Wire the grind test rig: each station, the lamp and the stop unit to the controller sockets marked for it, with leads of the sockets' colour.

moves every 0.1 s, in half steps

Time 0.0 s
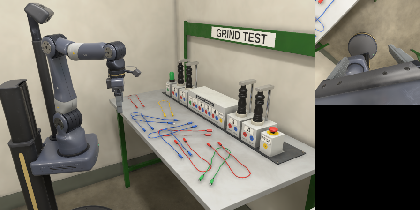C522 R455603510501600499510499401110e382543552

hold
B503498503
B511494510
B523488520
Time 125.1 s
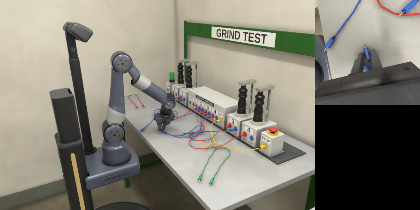C522 R495682610478590537586500551017e451569571

hold
hold
hold
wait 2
R500478498500504500500
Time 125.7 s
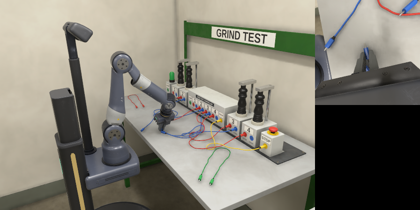C522 R495682610478590537586500551011e451569571

R502452496500512500500
R513424489500532498500
R528410481500550500500
R551410467500562500500
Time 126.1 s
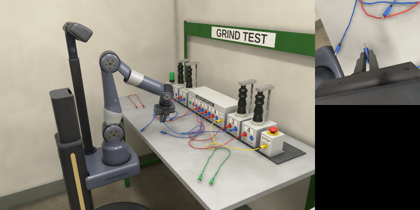C522 R499665607490590541597499525011e438567567

R574422459500566500500
R594440463500568500500
R607460476500568500500
R615482491498568500500
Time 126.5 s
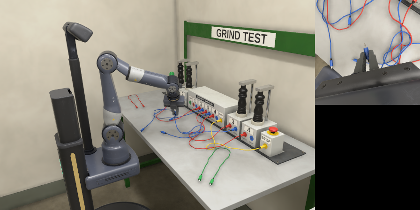C522 R520653600511590541597500474011e436567566

R618498503498568500500
R619508516500566500500
R614516521500564498500
R610530527500566498500
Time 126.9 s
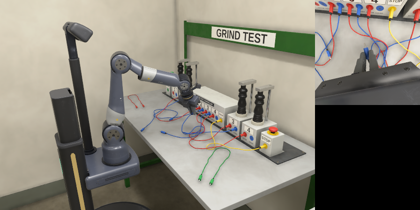C522 R546655603529591531573500431011e450569569

R605542532500568498500
R591552535498554498500
R577558536498536498500
R556550528500518500500
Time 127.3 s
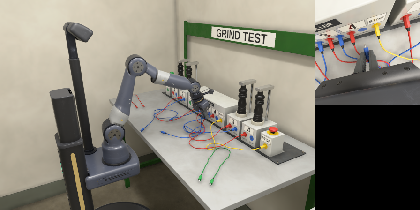C522 R565666610538591518544499410011e468575577

R534538519
R515518508
hold
hold
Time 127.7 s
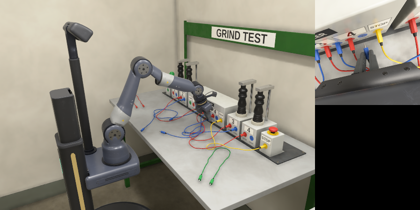C522 R568670612538591518544500410011e474578579

R498500500
hold
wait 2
R510498503
R519498508502500498500
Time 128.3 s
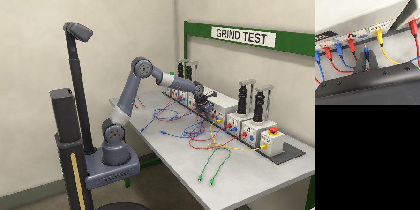C522 R569670612538591518544500410011e475579579

R521498510
R517498508
R515498508
R515498508
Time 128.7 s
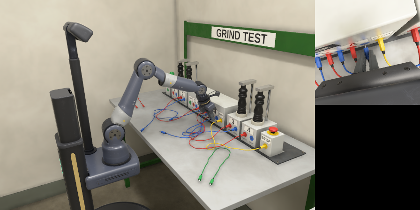C522 R573670614539590519543500410011e478580580

R515498508
R517498508
R519498510
R521498510
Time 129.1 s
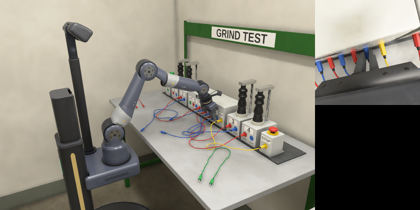C522 R575670615537591518543500410011e480582581

hold
hold
R508498505
R502498500
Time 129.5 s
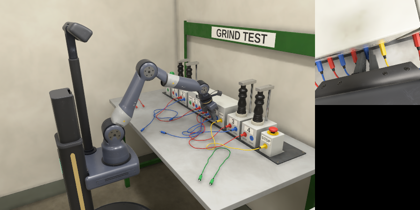C522 R576670615538591518543500410011e481582582

R500498500
hold
hold
R502498500500500498517
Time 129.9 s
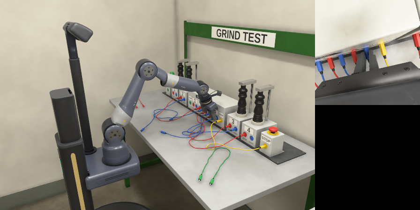C522 R576670615538590519543500410012e480582581

hold
hold
R498498500
R490486497
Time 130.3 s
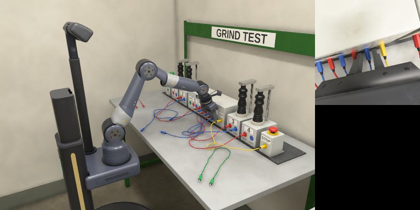C522 R576670616539590519543500410028e480582581

R479468490500498500500
R455454484500482500500
R426454477500452500500
R404466473500430500500
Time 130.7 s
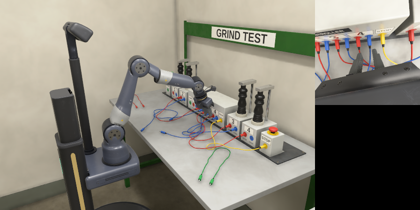C522 R566662613536590525558499418028e471576577

R390488473502418500500
R386506477502412502500
R386512479500410502500
R384512477500408500500
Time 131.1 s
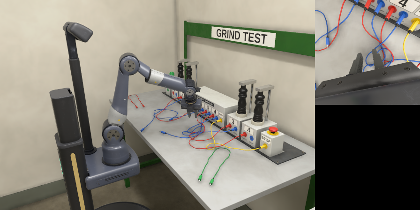C522 R539662607511590542597499477028e460571571

R384512477500410500500
R386512477500410502500
R384512475500408502500
R388514475500412502500
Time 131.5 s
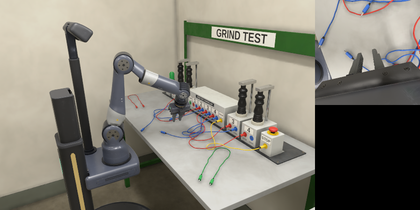C522 R515665602483590539591499542028e454570569

R388520477500414502500
R409526481500428502500
R445534487500452502500
R475530493500474502500
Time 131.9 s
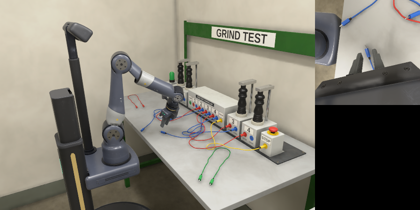C522 R499671599467590528563499578028e451569569

R490516497
R498502500500498500500
hold
hold
R500518496498500500500
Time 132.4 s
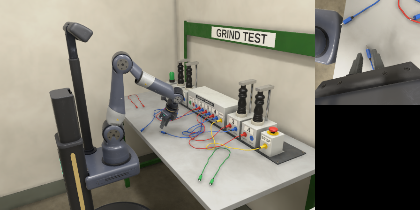C522 R498672599466590527561499579028e452569570

R503538494
R502540496
R500534498
R500522500
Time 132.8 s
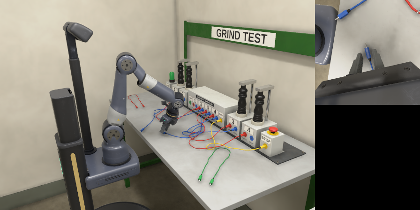C522 R499679598466590526561500579028e457571571

R500514500
hold
hold
R498500500500500498472
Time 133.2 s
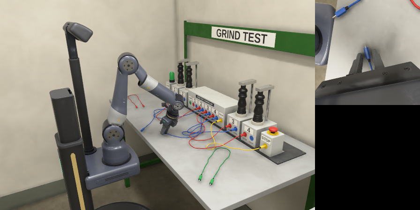C522 R499682598466590526561500579028e459571571

hold
hold
R500498498
hold
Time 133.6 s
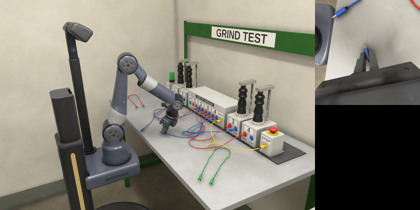C522 R498682598467591526561500579011e458571571

hold
hold
R500500500
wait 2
R500474498500506500500
R505446494500514500500
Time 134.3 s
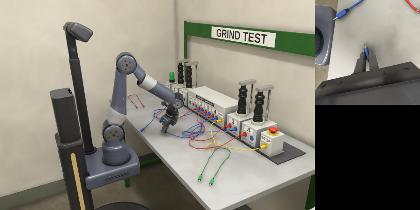C522 R499678598468591527564500577011e456570571

R518422480500530500500
R534410461500546502500
R554418441500556502500
R573436427500560500500
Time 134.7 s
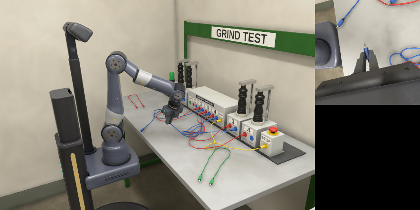C522 R508661588479591537586500550011e446568566

R588452422500562500500
R594466425498560500500
R602478428498560500500
R609488428500562500500
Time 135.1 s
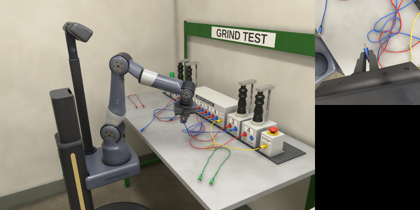C522 R529654572497591542600500507011e452569562

R613498433500564500500
R613504437498562500500
R614506439498562500500
R617506437498564498500
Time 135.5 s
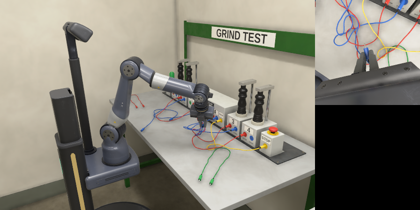C522 R553654558516591539592501461011e466574557

R618508439498564498500
R616512443498562498500
R619524453500564500500
R618534465500562500500
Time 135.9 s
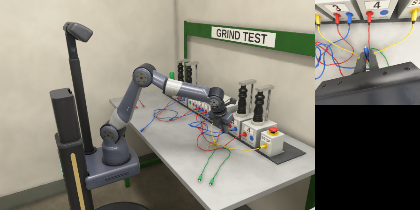C522 R579658546531591528564502423011e480581552

R612548483498552498500
R600558500498540498500
R573552511498522498500
R545538514
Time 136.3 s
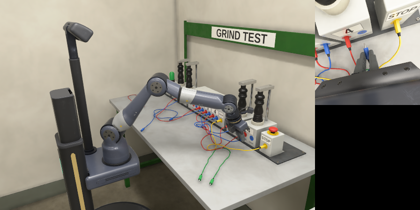C522 R597668545537591519543501410011e495593552

R519520512
hold
hold
R498498500
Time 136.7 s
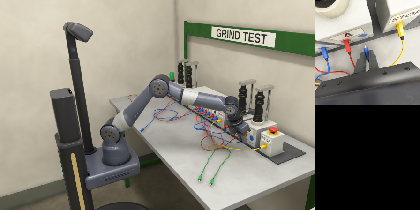C522 R599670546538591519543500410011e497595553

hold
R500498500
R508498503
R517496508
R519496510
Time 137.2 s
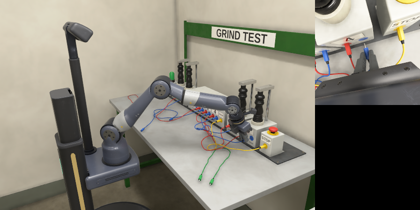C522 R602670548538591519543500410011e499597553

R517498508500500498500
R515500508
R515498508
R515498508
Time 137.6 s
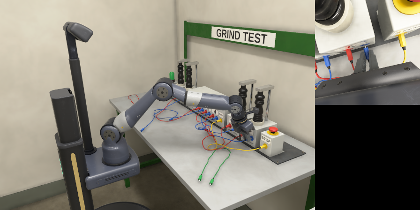C522 R605670549538591519543500410011e501600553

R517498510
R519498510
R523498512
hold
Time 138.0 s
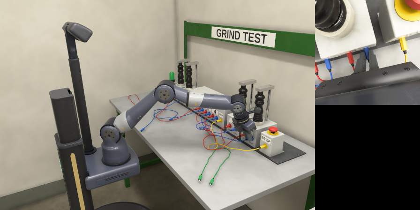C522 R607670550536591518543501410011e504603554

hold
R508498503
R502498500
R500498500
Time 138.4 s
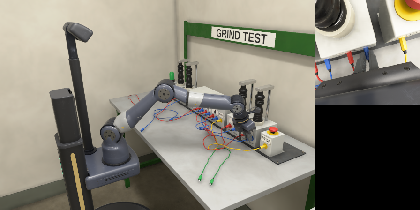C522 R607670550537591519543500410011e503602554

hold
hold
R498498500500500500500
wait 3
R498498500500500500517
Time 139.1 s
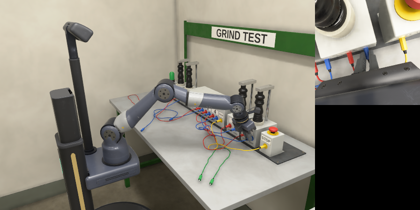C522 R607670550538591519543500410012e503602554

hold
hold
hold
R496492498
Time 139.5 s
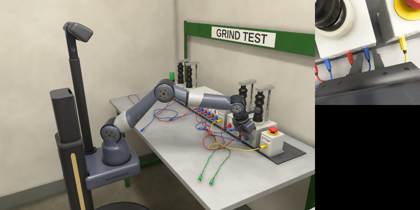C522 R607670550538591518543500410028e503602554

R487474493500500498500
R472458481500512498500
R454450461500536500500
R439458444498558500500
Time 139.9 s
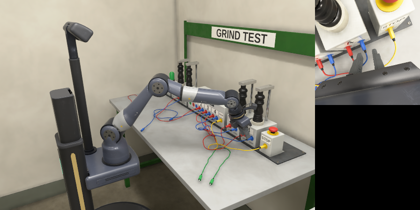C522 R600662544541590512527500404028e496594553

R433478429498574500500
R433496423500582500500
R435506421500584500500
R435508423498582502500
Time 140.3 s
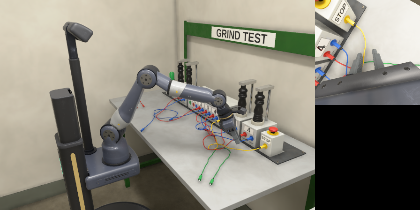C522 R587661529542590489475500403028e484584554

R435508423498582502500
R435508423500582500500
R435508423500582500500
R435508421498584502500
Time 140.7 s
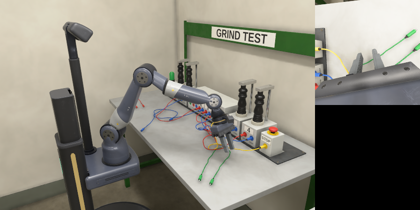C522 R571663511525590465419500441028e480582553

R435508421498584502500
R437508424500582500500
R437508426500582500500
R437510428498582500500
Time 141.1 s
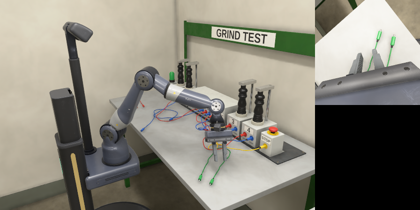C522 R559665496503591458400500492028e483584548

R439516428498578502500
R446522436500568502500
R466530460500546500500
R484528482498526500500
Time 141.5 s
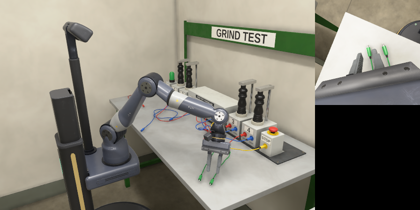C522 R549670483483590461408499540028e487590540

R494516495
R498504500500502500500
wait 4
R498498502
hold
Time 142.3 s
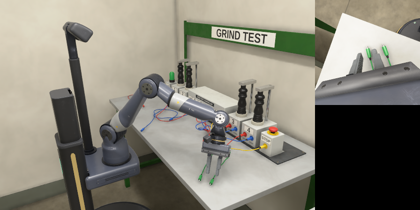C522 R548672483481590462410499544028e488591540

R498498502
hold
hold
R498516500500502498500
R500534500500504498500
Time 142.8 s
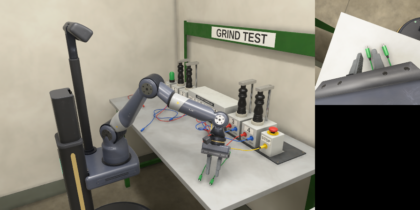C522 R548675483481590462411500545028e488591539

R500540500
R500534500
R498522502
R498512502
